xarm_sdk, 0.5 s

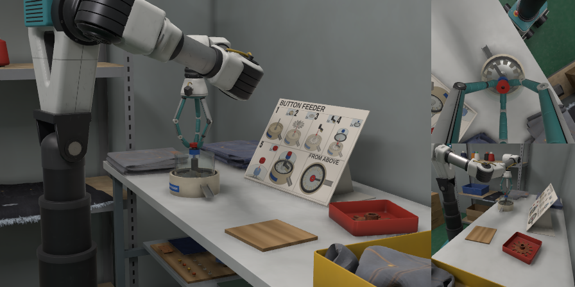R 487 148 150, 0 1 -100, -21 98 1, 25, tips 0 -19 199, 17 10 199, -15 9 199. Base. Camera -540 -1318 467, 59 79 -17, 80 -60 0
arm.set_servo_cartesian([486.7, 148.2, 149.9, 179.7, -0.1, -168.2])
arm.set_gripper_position(122)
arm.move_thumb(0.0, -19.4, 198.6)
arm.move_index(16.9, 9.6, 198.8)
arm.move_middle(-15.3, 9.2, 198.9)
base.move(0.0, 0.0, 0.0)

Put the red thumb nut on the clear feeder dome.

arm.set_servo_cartesian([488.0, 146.0, 148.2, 179.8, 0.0, -149.6])
arm.set_gripper_position(180)
arm.move_thumb(0.0, -26.7, 198.6)
arm.move_index(23.1, 13.7, 199.1)
arm.move_middle(-23.7, 12.8, 199.3)
base.move(-0.1, 0.0, 0.0)
